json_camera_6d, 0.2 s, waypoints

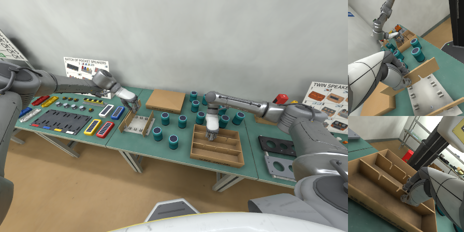R 226 126 705, 1 73 68, -15 68 -72, 2, tips 17 41 135, 26 59 136, 7 59 136, -11 43 71. L -252 -34 724, 8 68 73, -97 -10 21, 0, tips 17 -42 134, 26 -56 136, 7 -57 135, -11 -46 60. Base. Camera 657, 0 -67 -74
{"right": {"position": [0.226, 0.126, 0.705], "rotation": [0.989, 0.090, -0.117, -0.147, 0.677, -0.721], "gripper": 0.002, "thumb": [0.017, 0.041, 0.135], "index": [0.026, 0.059, 0.136], "middle": [0.007, 0.059, 0.136], "ring": [-0.011, 0.043, 0.071]}, "left": {"position": [-0.252, -0.034, 0.724], "rotation": [-0.216, 0.725, -0.654, -0.973, -0.104, 0.206], "gripper": 0.000, "thumb": [0.017, -0.042, 0.134], "index": [0.026, -0.056, 0.136], "middle": [0.007, -0.057, 0.135], "ring": [-0.011, -0.046, 0.060]}, "base": [0.000, 0.000, 0.000]}

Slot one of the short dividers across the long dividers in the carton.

{"right": {"position": [0.226, 0.125, 0.704], "rotation": [0.988, 0.094, -0.121, -0.153, 0.677, -0.720], "gripper": 0.000, "thumb": [0.017, 0.042, 0.133], "index": [0.026, 0.057, 0.135], "middle": [0.007, 0.058, 0.135], "ring": [-0.011, 0.044, 0.070]}, "left": {"position": [-0.252, -0.034, 0.725], "rotation": [-0.204, 0.728, -0.655, -0.976, -0.099, 0.194], "gripper": 0.000, "thumb": [0.019, -0.059, 0.128], "index": [0.023, -0.047, 0.132], "middle": [0.006, -0.050, 0.132], "ring": [-0.011, -0.045, 0.061]}, "base": [0.000, 0.000, 0.000]}
